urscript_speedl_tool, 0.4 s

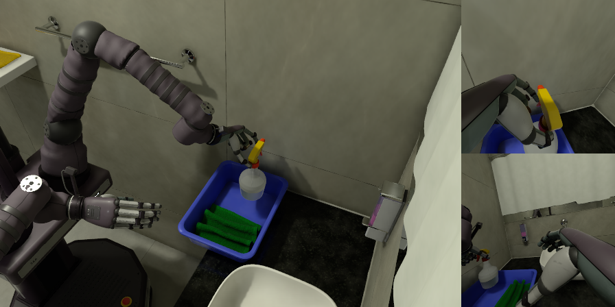R -241 815 661, 71 53 46, 69 -43 -57, 114, tips 15 -24 137, 21 109 141, 4 109 141, -13 110 136, -28 111 118. L 72 863 898, 64 73 -24, -43 7 -90, 42, tips 14 -2 140, 15 -82 141, 6 -36 70, -9 -35 62, -23 -34 56. Camera 1102, 0 69 73, 100 0 0

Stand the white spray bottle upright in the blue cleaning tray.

speedl(in_tool([-0.001, 0.000, 0.000, 0.00, 0.00, 0.00]), a=5) # right
rq_move(0) # right
set_thumb([0.000, 0.000, 0.000]) # right
set_index([0.000, 0.000, 0.000]) # right
set_middle([0.000, 0.000, 0.000]) # right
set_ring([0.000, 0.000, 0.000]) # right
set_little([0.000, 0.000, 0.000]) # right
speedl(in_tool([-0.081, 0.008, 0.093, 0.00, 0.00, 0.00]), a=5) # left
rq_move(194) # left
set_thumb([0.000, 0.000, 0.000]) # left
set_index([0.000, 0.000, 0.000]) # left
set_middle([0.000, 0.000, 0.000]) # left
set_ring([0.000, 0.000, 0.000]) # left
set_little([0.000, 0.000, 0.000]) # left
